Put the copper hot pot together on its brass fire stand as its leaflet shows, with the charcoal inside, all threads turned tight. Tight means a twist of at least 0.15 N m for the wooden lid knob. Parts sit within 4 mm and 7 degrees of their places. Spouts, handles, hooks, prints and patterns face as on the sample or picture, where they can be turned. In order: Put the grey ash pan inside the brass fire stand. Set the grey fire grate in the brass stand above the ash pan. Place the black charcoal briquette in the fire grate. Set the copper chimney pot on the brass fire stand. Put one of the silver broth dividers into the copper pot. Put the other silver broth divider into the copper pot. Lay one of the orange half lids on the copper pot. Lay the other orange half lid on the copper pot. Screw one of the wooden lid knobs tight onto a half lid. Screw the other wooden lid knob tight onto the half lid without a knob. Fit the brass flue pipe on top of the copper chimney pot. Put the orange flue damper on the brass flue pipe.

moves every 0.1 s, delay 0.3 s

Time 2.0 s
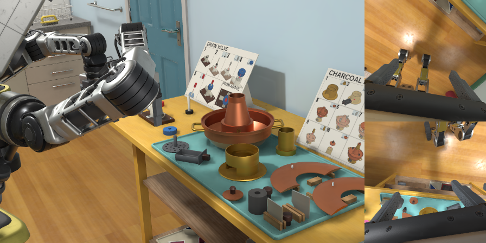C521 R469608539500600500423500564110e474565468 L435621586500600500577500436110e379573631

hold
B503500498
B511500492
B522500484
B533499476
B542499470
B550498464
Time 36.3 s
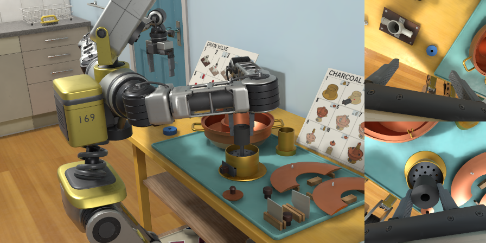C521 R540648601500600500600500491050e545591528 L474622703500600500568500427110e407593712

R500514500
R500510500
R500506500
hold
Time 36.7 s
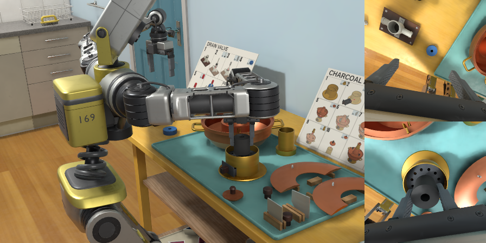C521 R540657600500600500600500491050e545595529 L474622703500600500568500427110e407593712

hold
R500501500500500500519
hold
hold
hold
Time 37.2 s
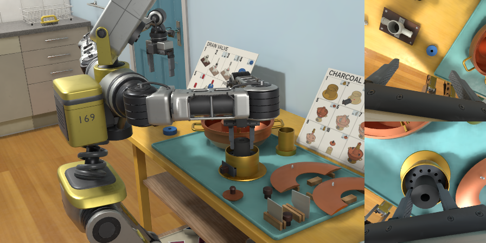C521 R540659601500600500600500491050e545596529 L474622703500600500568500427110e407593712

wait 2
R500492500 L506500496500500500477
R500482499 L514499490
R501473497500498500500e498483497 L526498482
R503469494500495500500e498482493 L536498476e538490503
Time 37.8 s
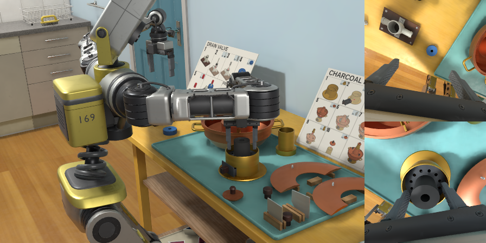C521 R540659601500600500600500491069e545596529 L474622703500600500568500427110e407593712

R508474481500492500500 L541499472e544487501
R513482467500488500500 L543499471e548487497
R517488457500486500500 L543500470e550490493
R520490453500485500500 L543500471500500500500e548491490
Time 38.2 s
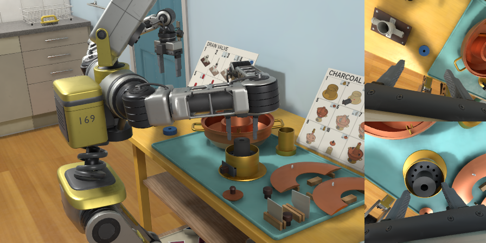C521 R541649599500600500600500494069e545591527 L485621696500600500568500427087e419590714

R520492451500485500500 L543502471e546492487
R520494451499484500500 L543502471
R520495451499484500500 L543503471
R520496451500485500500 L543504471
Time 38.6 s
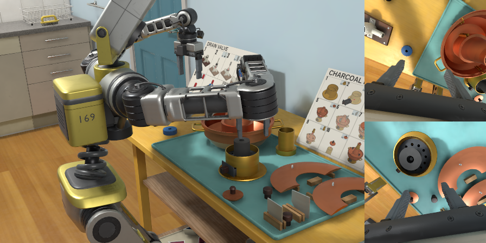C521 R548642582500600501599500514069e540590510 L504621684499600500568500427087e440585711

R520497451500485500500 L543505471
R521498451499484500500 L542506472
R520499452499484500500 L538509474
R518499455500485500500 L532512478
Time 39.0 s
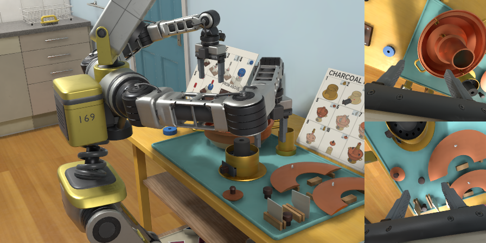C521 R558640561500600501593500537069e530592494 L523622672499600500568500427087e461583703

R514500466500488500500 L520513487
R509500479500492500500 L509513495
R504499491 L503509500
hold
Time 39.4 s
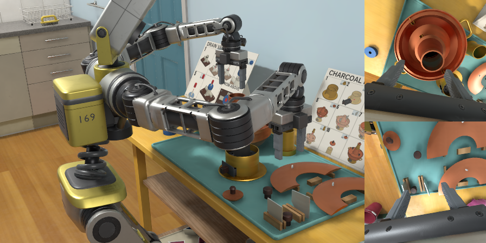C521 R567639540500600501582500557069e522594484 L540626661499600500568501427087e477583691

R500500500
hold
L499501500
L500504500
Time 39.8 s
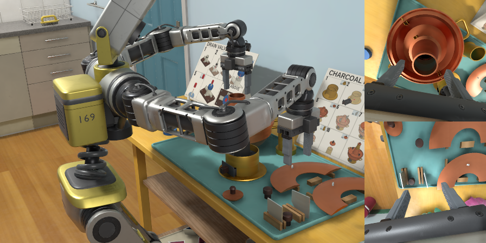C521 R569639534500600501578500563069e520595482 L543630659500600500568500427087e478585690

L500509500
L500515500
L500519500500499500500
L500516500
L500510500
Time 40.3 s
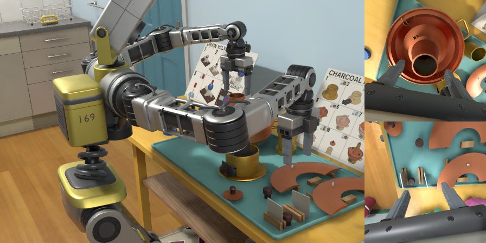C521 R569639534500600501578500563069e520595482 L543632659500600500568500427087e478586690

L500505500
hold
hold
hold
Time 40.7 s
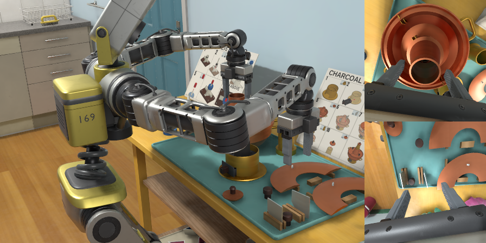C521 R569639534500600501578500563069e520595482 L543638659500600500569500427087e478589691

L500499500500500500460
L500500500500500500460
L500500500500500500460
L500500500500500500490
L500500500500500500490
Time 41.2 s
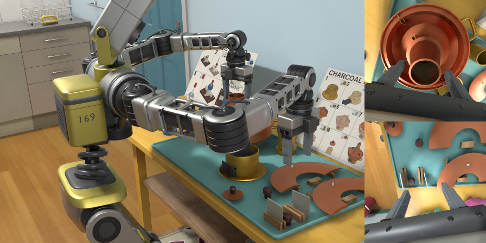C521 R569639534500600501578500563069e520595482 L543639659500600500569500427081e478590691

L500500500500500500490
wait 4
L500493500
L499484498500502500500
L500470490500508500500
L500462480500514499500
L501459472500516499500e507478484
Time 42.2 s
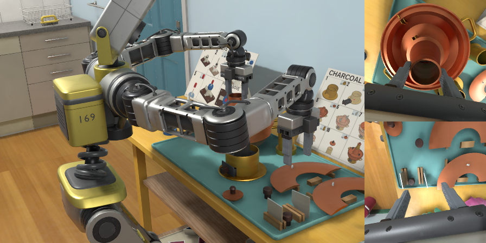C521 R569639534500600500578500563069e520595482 L543638659499600500568500427061e478589691

L500462468500517500500e509479480
L500465465500517500500e511483477
L500469463500518499500e510484476
L499471462500518499500e507479475
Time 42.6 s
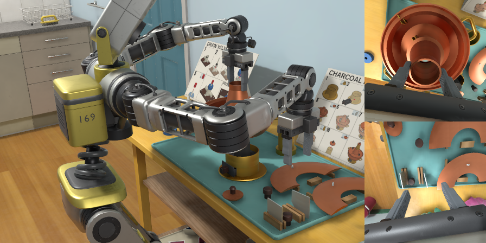C521 R569639534500600500578500563069e520595482 L543623650499600500552500415061e481583686

L498475460500517499500e506477473
L497480458500517500500e507483471
L496486456500518500500e508491471
L495491455500518500500e508496471
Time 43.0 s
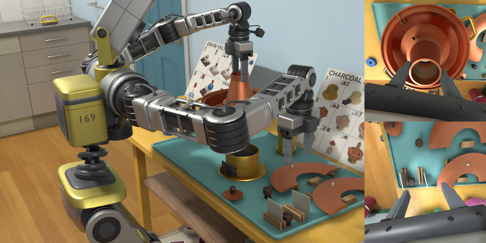C521 R569639534500600500578500563069e520595483 L543611634499600500526500404061e486575675

L494493456500517499500e507496472
L494496459500517500500e505498473
L494501464500517500500e505500476
L496512476500513500500e505506486
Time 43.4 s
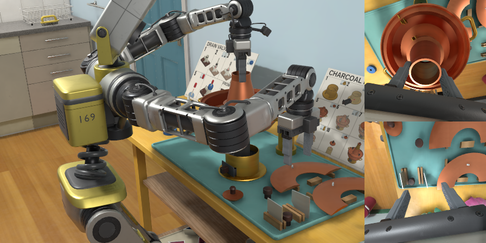C521 R569639534500600500578500563069e520595482 L542606614499600500499500400061e490570663

L498520489500508500500e504510498
L499521498e503510503
L500516500500501500500e502508504
L499508500e501504502
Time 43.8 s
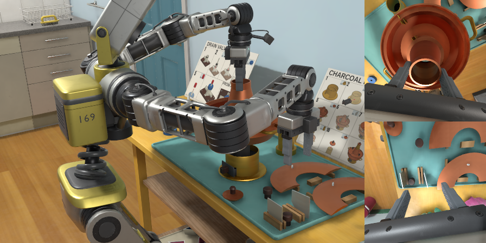C521 R569639534500600501578500563069e520595482 L540610601500600500477500403061e493571653

Le500500500
hold
hold
L500499500
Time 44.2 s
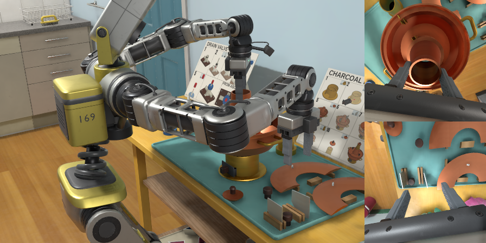C521 R569639534500600501578500563069e520595482 L540617601500600500475500403061e494575655

L500501501
L500504501
L500505501
L500505500
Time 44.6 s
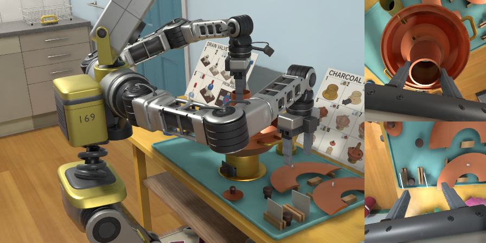C521 R569639534500600501578500563069e520595482 L540617601500600500475500403061e494575655

L499505500
L499505500
L499504500
L500503500
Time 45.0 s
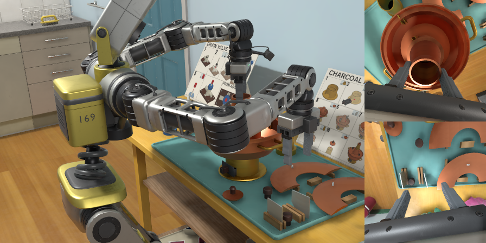C521 R569639534500600501578500563069e520595482 L541621601500600500475500403061e494576655

L500501500
L500501500500501500500
hold
hold
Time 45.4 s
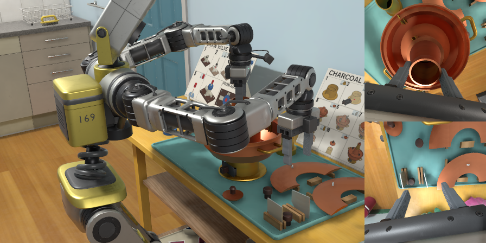C521 R569639534500600501578500563069e520595482 L540623601500600500475500403061e495578656

L500497500500500500500
hold
hold
hold
L500500500500500500518
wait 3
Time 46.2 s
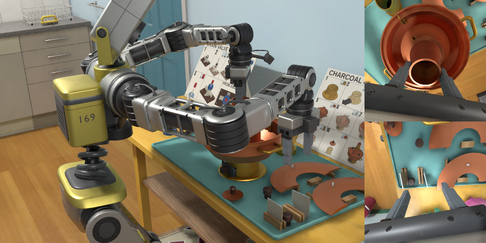C521 R569639534500600501578500563069e520595482 L540623601500600500474500403061e495578656

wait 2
R501505498500500500460 L500493500
R502511497 L499484500
R503521495 L498477503500498500500
R503529493 L496476509500495500500
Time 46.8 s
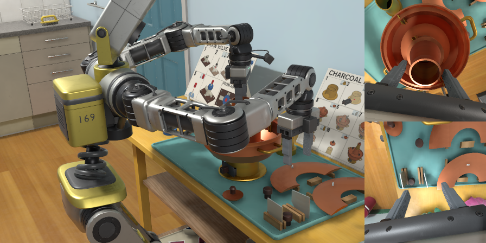C521 R569639534500600501578500563069e520595482 L540623601500600500474500403079e495578656

R503533493 L491481522500492500500
R503531495 L484490535500491500500
R502524498 L480496544500489500500
R501515500 L479499547500488500500
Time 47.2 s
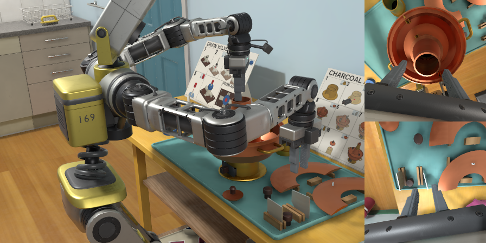C521 R571648532500600501578500563029e519596482 L539614603500600500478500402079e493574656

R500507500 L479500548500488501500
L478502548500489501500
L478503547500489501500e470502540
L479504547500488500500
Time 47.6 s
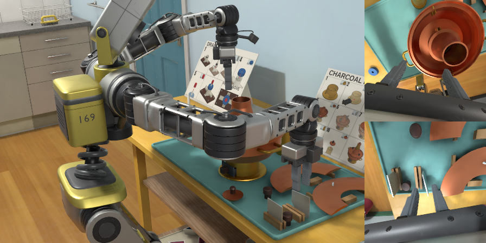C521 R571658531500600501578500563029e519598482 L531612620501600500494500400079e486573674

L479505547500488500500
L479506547500488501500
L479506546501489501500
L481507543501489501500
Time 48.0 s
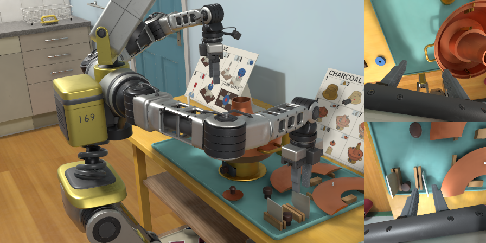C521 R571659531500600501578500563029e519598481 L521613641501600500512500401079e472574692

L486505532500492500500
L491503520500495500500
L496501509
hold
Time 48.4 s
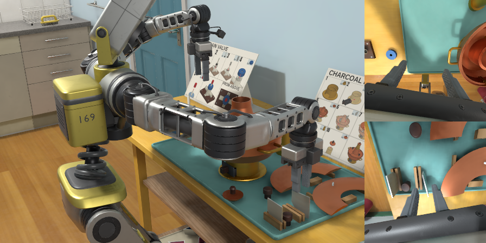C521 R571659531500600501578500563029e519598481 L512615661500600500529500404079e457579704

L500500500
hold
R500501500
R500508500
R500517500499500500500
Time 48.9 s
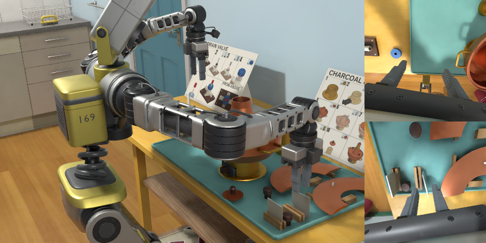C521 R571659531500600501578500563029e519598481 L509616666500600500533500406079e452581707

R500520500
R500517500
R500510500
hold
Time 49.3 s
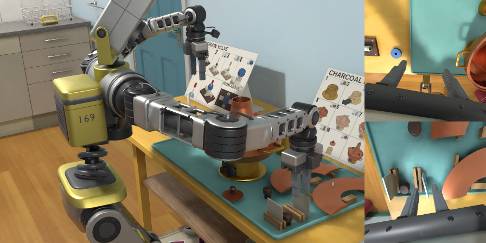C521 R571664531500600500578500563029e519599482 L509616666500600500533500406079e452581707

hold
hold
R500500500500500500471
hold
hold
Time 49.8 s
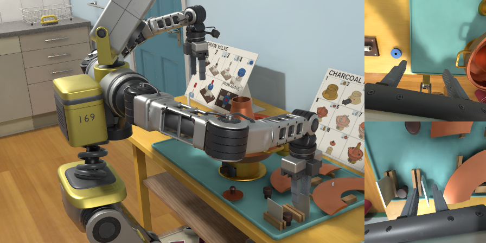C521 R571667531500600500578500563029e520600482 L509616666500600500533500406079e452580707

hold
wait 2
R500493500
R500485500
R499478501500497500500
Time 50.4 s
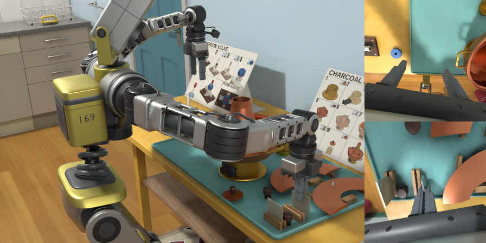C521 R572667531500600500578500563002e520600482 L509616666500600500533500406079e452580707

R497475503500494500500
R492474509500489500500
R486473516500485500500
R481474521500483500500
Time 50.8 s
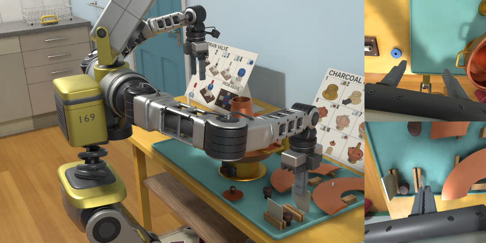C521 R571662531500600500577500564002e519599482 L509616666500600500533500406079e452580707

R479474523500482500500
R478475524500482501500e505492505
R477476525500483501500
R477476526500483500500
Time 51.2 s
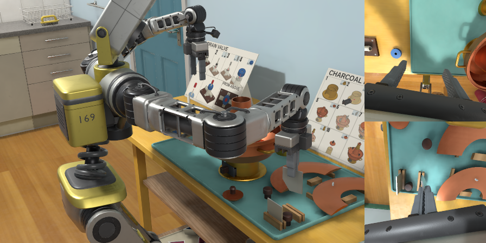C521 R566650537500600500562500578002e519597482 L509616666500600500533500406079e452580707

R476476527500482500500
R476476527500482500500
R476476526500483501500
R477477526500483501500e514487517
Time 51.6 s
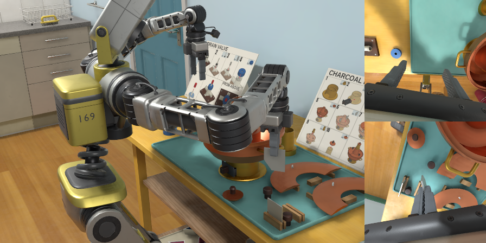C521 R555639548500600499539500592002e522594485 L509616666500600500533500406079e452580707

R476479528500482500500
R476483530500482500500 L500500500
R476488531500482501500
R476493532500483501500
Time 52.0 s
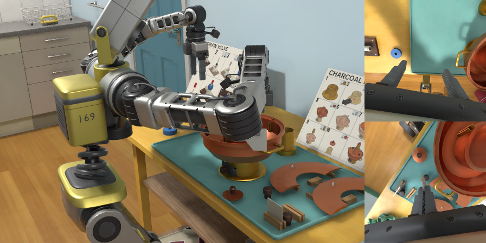C521 R545629559500600499513501599002e528590491 L509616666500600500533500406079e452580707

R476496533501483500500
R476499533501482500500e514489532
R477501531500482500500
R480504527500483500500
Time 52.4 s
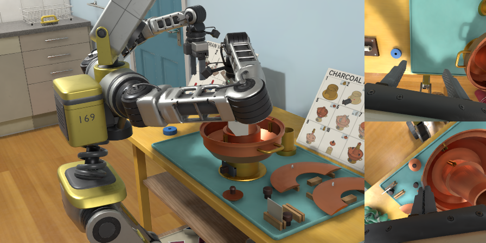C521 R533623572500600499486501599002e535585503 L509616666500600500533500406079e452581707

R484507522501485500500
R490510513501489500500
R496510505500494501500
R499507501500497501500
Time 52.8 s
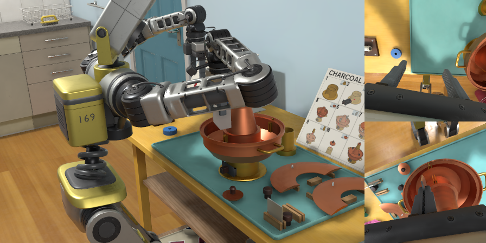C521 R523624586501600499460501591002e541582517 L509616666500600500533500406079e452580707

hold
hold
hold
R500502500
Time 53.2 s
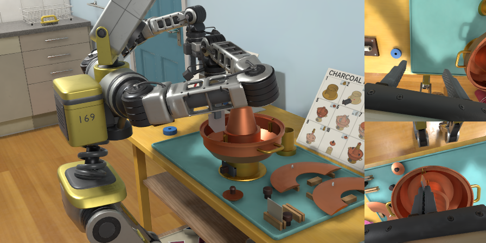C521 R520628589500600500449500586002e542584522 L509616666500600500533500406079e452581707

R501506501
R501511501
R501514500
R501515500
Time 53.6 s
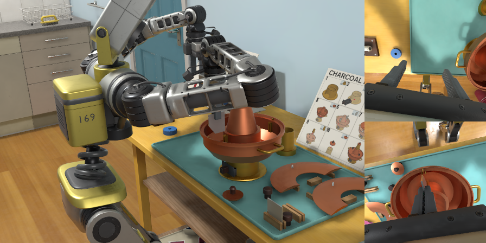C521 R520629589500600500449500586002e543584521 L509616666500600500533500406079e452581707

R502516501
R502516501
R500517500
R500518500
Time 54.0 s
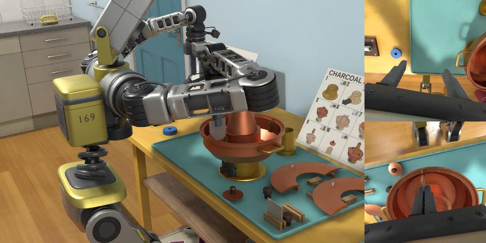C521 R521635590500600500449500586002e543587521 L509616666500600500533500406079e452581707

R500518500
R500516500e500503500
R500512500e500503500
R500508500e500503501
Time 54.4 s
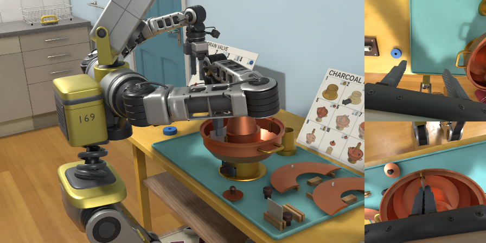C521 R521643590500600500449500586002e544591521 L509616666500600500533500406079e452581707

R500505500
R500502500
hold
hold
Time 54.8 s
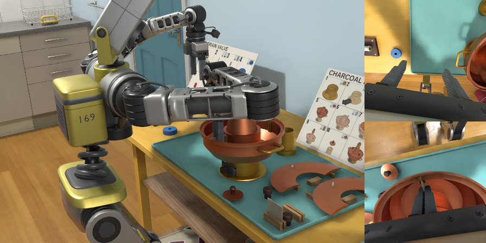C521 R521648590500600500449500586002e544593521 L509616666500600500533500406079e452580707

R500500500
hold
hold
hold
R500500500500500500519
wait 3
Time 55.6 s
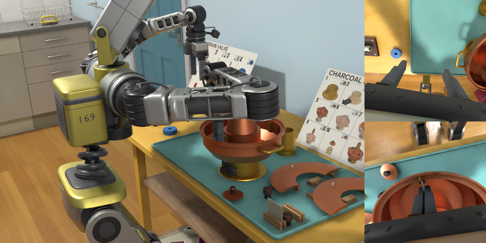C521 R521648590500600500449500586005e544593521 L509616666500600500533500406079e452581707

hold
hold
R500492500500500500508
R500484500500501500500
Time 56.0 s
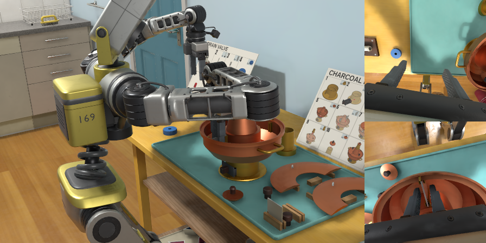C521 R521648590500600500449500586021e544593521 L509616666500600500533500406079e452580707

R501480499500504500500
R502479495500507500500
R505483487500512500500
R508489480500516500500
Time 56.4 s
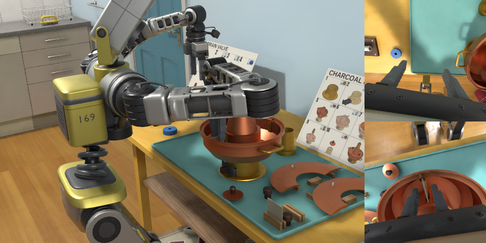C521 R521643590500600500450500587029e544592521 L509616666500600500533500406079e452580707

R511493474500518500500
R512495471500518500500
R512497469500517500500
R512498469500517500500
